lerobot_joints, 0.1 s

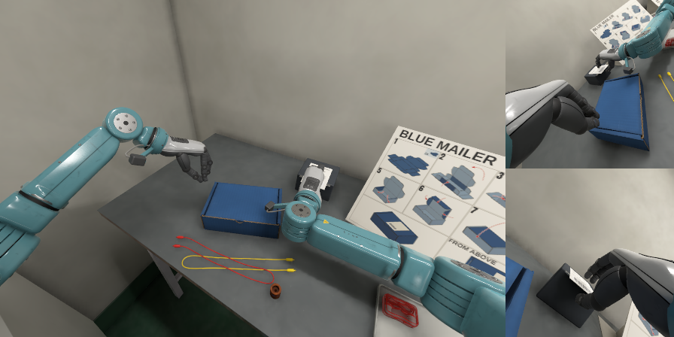R joints 58 23 -71 92 -32 -91 89, 650 -191 883, 63 -35 -69, 60 -34 72, 34, tips 15 22 124, 21 72 126, 4 72 125. L joints 72 33 -46 77 89 -72 -26, 602 136 947, -6 -23 -97, -52 84 -17, 0, tips 14 -38 124, 21 -48 125, 4 -49 125. Torso joints 246. Base. Head 0 38. Camera 179 0 1312, 78 0 -62, 0 -100 0
{"right_j1.pos": 57.9, "right_j2.pos": 23.1, "right_j3.pos": -70.5, "right_j4.pos": 91.6, "right_j5.pos": -31.6, "right_j6.pos": -90.5, "right_j7.pos": 89.2, "right_grip.pos": 36, "right_thumb_x.pos": 15.2, "right_thumb_y.pos": 22.5, "right_thumb_z.pos": 124.3, "right_index_x.pos": 21.1, "right_index_y.pos": 71.8, "right_index_z.pos": 125.7, "right_middle_x.pos": 4.2, "right_middle_y.pos": 71.7, "right_middle_z.pos": 125.1, "left_j1.pos": 72.3, "left_j2.pos": 32.9, "left_j3.pos": -45.8, "left_j4.pos": 77.0, "left_j5.pos": 89.2, "left_j6.pos": -71.6, "left_j7.pos": -26.0, "left_grip.pos": 0, "left_thumb_x.pos": 14.1, "left_thumb_y.pos": -38.5, "left_thumb_z.pos": 124.0, "left_index_x.pos": 21.1, "left_index_y.pos": -47.9, "left_index_z.pos": 124.8, "left_middle_x.pos": 4.2, "left_middle_y.pos": -49.4, "left_middle_z.pos": 125.1, "t1.pos": 245.6, "forward.pos": 0.0, "left.pos": 0.0, "turn_left.pos": 0.0, "pan.pos": 0.0, "tilt.pos": 38.5}

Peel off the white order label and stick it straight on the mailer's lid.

{"right_j1.pos": 58.1, "right_j2.pos": 23.0, "right_j3.pos": -70.4, "right_j4.pos": 90.9, "right_j5.pos": -31.7, "right_j6.pos": -89.9, "right_j7.pos": 89.5, "right_grip.pos": 37, "right_thumb_x.pos": 15.3, "right_thumb_y.pos": 21.4, "right_thumb_z.pos": 124.3, "right_index_x.pos": 21.1, "right_index_y.pos": 72.7, "right_index_z.pos": 125.2, "right_middle_x.pos": 4.2, "right_middle_y.pos": 72.2, "right_middle_z.pos": 125.1, "left_j1.pos": 72.3, "left_j2.pos": 32.9, "left_j3.pos": -45.8, "left_j4.pos": 77.0, "left_j5.pos": 89.2, "left_j6.pos": -71.6, "left_j7.pos": -26.0, "left_grip.pos": 0, "left_thumb_x.pos": 15.0, "left_thumb_y.pos": -41.5, "left_thumb_z.pos": 122.8, "left_index_x.pos": 21.3, "left_index_y.pos": -49.9, "left_index_z.pos": 124.8, "left_middle_x.pos": 4.2, "left_middle_y.pos": -49.3, "left_middle_z.pos": 125.0, "t1.pos": 245.6, "forward.pos": -0.1, "left.pos": 0.0, "turn_left.pos": 0.0, "pan.pos": 0.0, "tilt.pos": 38.5}
